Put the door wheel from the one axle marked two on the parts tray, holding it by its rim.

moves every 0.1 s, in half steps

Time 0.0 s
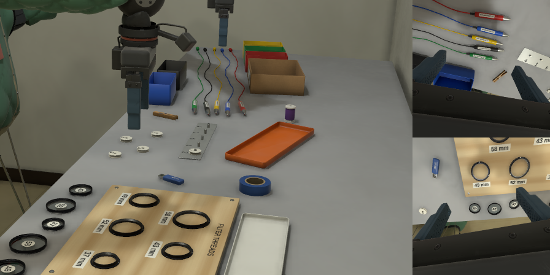C519 R472591539500600500497500400110e349528508 L513588705500600500497500400110e462548820

R497496502500500500460 L498498501
R501498512500500500460
R507502529500502500460
R515508552500504500464 L498496504
R522514572500504500500
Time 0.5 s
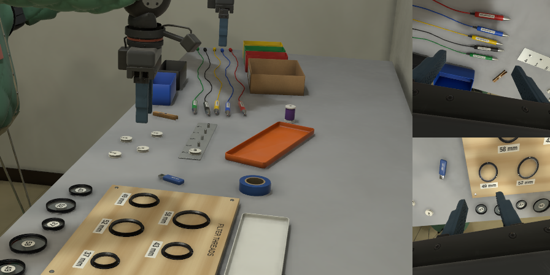C519 R474593545499600500495500400048e353525509 L513588705500600500497500400110e462548820

R528518589500504500500
R532520599500504500500
R534522605501506497500
R532522606501506497500
R532520602502506499500
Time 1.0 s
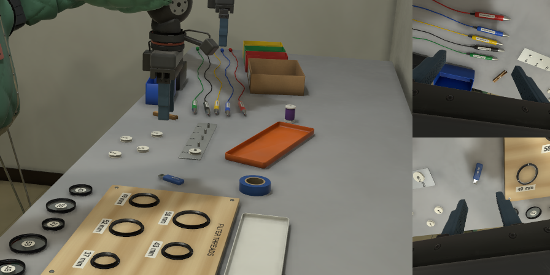C519 R484600572500600499490499400048e371512519 L513588705500600500497500400110e462548820

R533520603502504499500
R534522605502504499500 L498498501
R534522602502506499500
R534530602502506499500
R532540594502504499500e599504547
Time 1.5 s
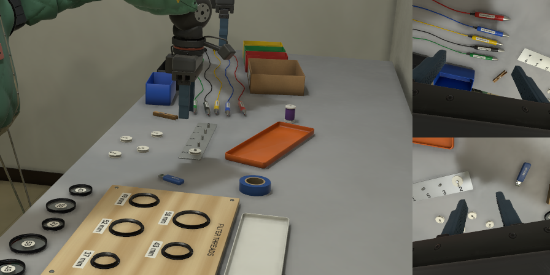C519 R493608599499600499486499401048e393501534 L513588705500600500497500400110e463548820

R525552577e592532526
R518564555502502499500e580556505
R509558532e562556495
R503546515501502497500e542540498
R499524506
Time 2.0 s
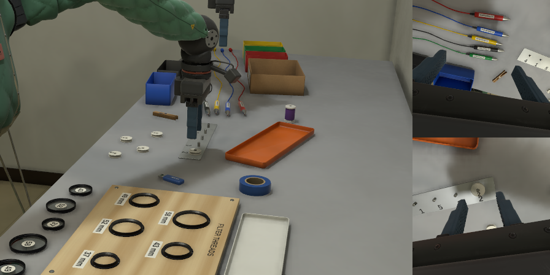C519 R496623610500600500484500401048e409510536 L513588705500600500497500400110e463548820

hold
hold
R498498501
L498498501
R502506503
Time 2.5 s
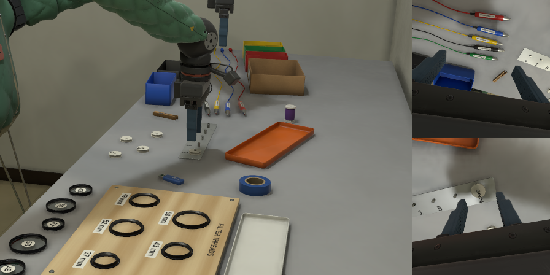C519 R496623610500600500484500401048e409511536 L513588705500600500497500400110e462548820

R504518507
R504530509
R502534506500500500500
R499528503
R498518501
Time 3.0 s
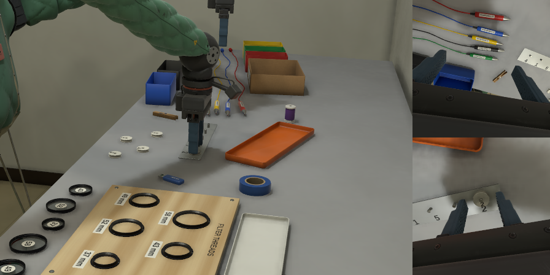C519 R497632611500600500484500401048e414513538 L513588705500600500497500400110e462548820

R498510501
R498508501
R498506501
L498498501
hold
hold
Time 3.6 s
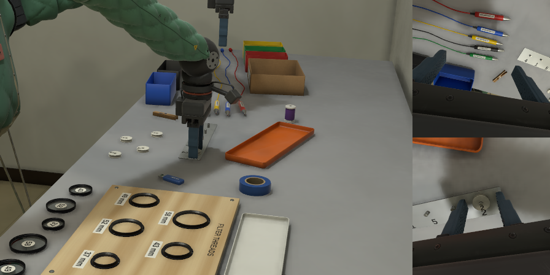C519 R497634611500600500484500401048e415514538 L513588705500600500497500400110e462548820

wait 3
R497494502
hold
R497494502
hold
hold
R498496501501500502470
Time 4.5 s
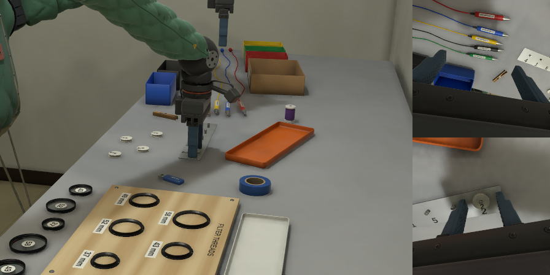C519 R497633611500600500484500401048e414514538 L513588705500600500497500400110e463548820

hold
R498498501500500500500
hold
hold
hold
R499494503
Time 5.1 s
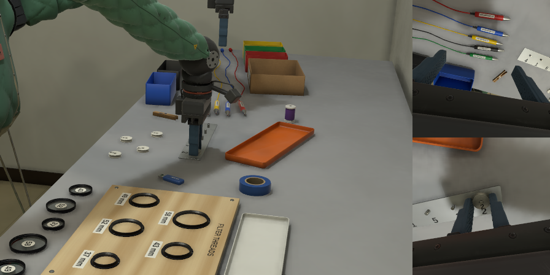C519 R497633611500600500484500401027e415514538 L513588705500600500497500400110e463548820

R498486501
R498474501
R499458503
R506446506
R529438514
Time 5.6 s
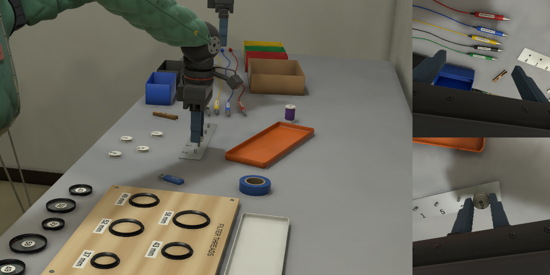C519 R498626611500600500484500401027e412512538 L513588705500600500497500400110e462548820

R552444523e539498529
R575464534e567530528
R590486538e584538540
R596498539 L498498501
R594496541
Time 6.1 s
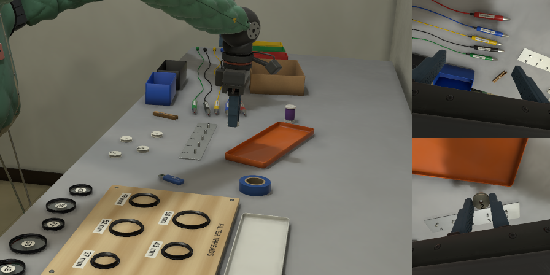C519 R521618621499600500484500401027e426514547 L513588705500600500497500400110e463548820

R595496542
R591502540
R577518533e574550549
R556532523e563568526
R532536512e545564511
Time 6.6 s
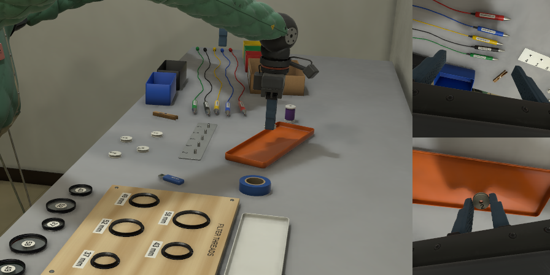C519 R541623629499600500484500401027e442522559 L513588705500600500497500400110e462548820

R511528505e529542507
R498514501
hold
hold
hold
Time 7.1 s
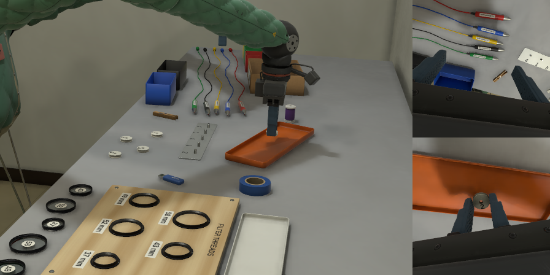C519 R542626629500600500484500401027e444526559 L513588705500600500497500400110e462548820

R500498500
hold
hold
R497496499
hold
hold
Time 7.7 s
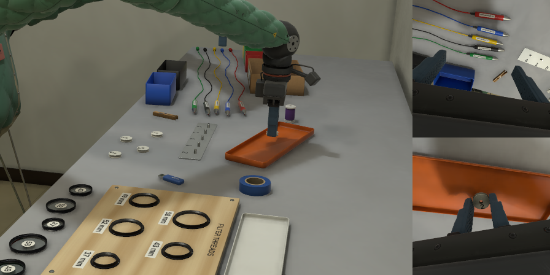C519 R542627629500600500484500401027e444526559 L513588705500600500497500400110e462548820

R498500501
R498512501
R498524501
R498524501
R500516500
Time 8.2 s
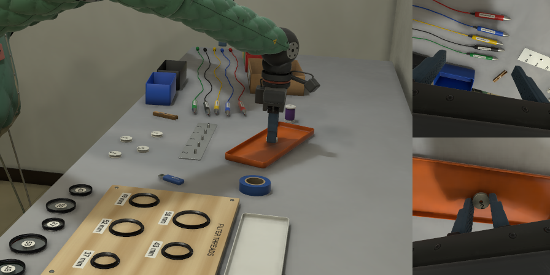C519 R542631629499600500484500401027e445528559 L513588705500600500497500400110e462548820

R498508501499500498500
R498506501
hold
hold
hold
hold
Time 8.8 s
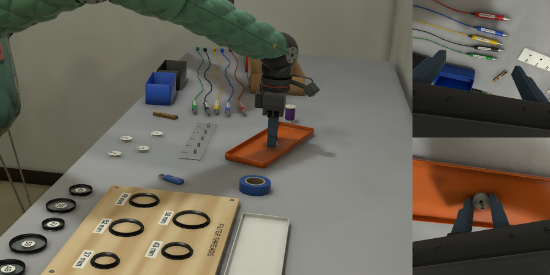C519 R542633629500600500484500401027e446528560 L513588705500600500497500400110e462548820

hold
R497496502e512518504
hold
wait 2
R498496501500500500517
hold
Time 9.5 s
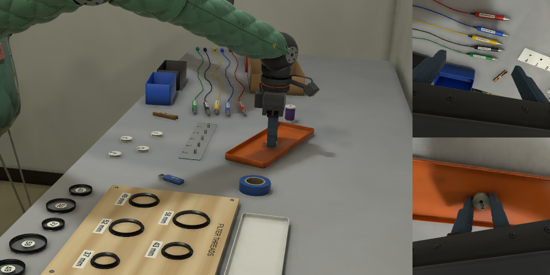C519 R542633629500600500484500401027e446529559 L513588705500600500497500400110e462548820

hold
hold
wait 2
R497488499
R497472499
R498450501
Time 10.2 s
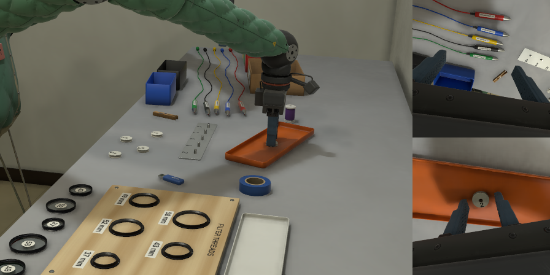C519 R542631629500600500484500401044e445528559 L513588705500600500497500400110e462548820

R497428502
R498416501
R497416499
R498428501
R498448501
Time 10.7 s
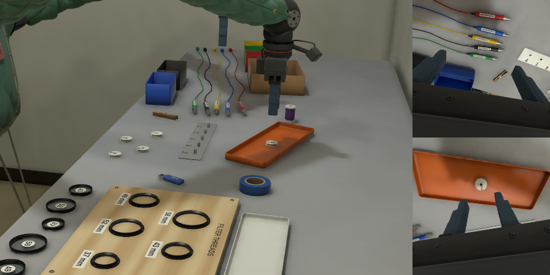C519 R542612629500600500484500401044e441520559 L513588705500600500497500400110e462548820

R498470501
R498486501
hold
hold
hold
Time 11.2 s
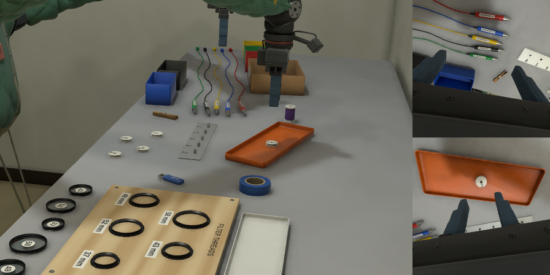C519 R542608629500600500484500401044e440519559 L513588705500600500497500400110e462548820

hold
hold
hold
R498496501
hold
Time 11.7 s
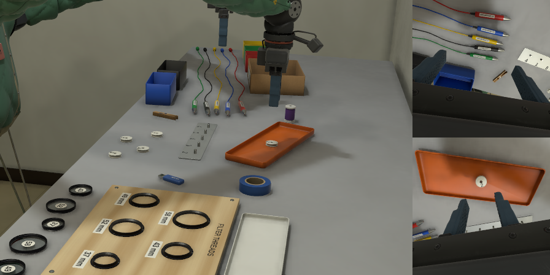C519 R542608629500600500484500401044e440519559 L513588705500600500497500400110e462548820

done
